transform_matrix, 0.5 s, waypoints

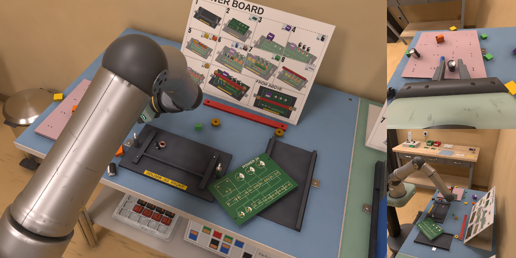R 555 128 36, -11 86 -50, 99 12 -1, 31. Base. Camera -12 -298 760, 61 22 -76, 40 -92 6
matrix: -0.051 0.993 -0.111 0.555 0.494 0.122 0.861 0.128 0.868 -0.011 -0.496 0.036; gripper: 0.031
base: 0.000 0.000 0.000

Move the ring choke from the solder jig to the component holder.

matrix: -0.217 0.918 -0.330 0.541 0.508 0.395 0.765 0.072 0.834 -0.001 -0.552 0.062; gripper: 0.036
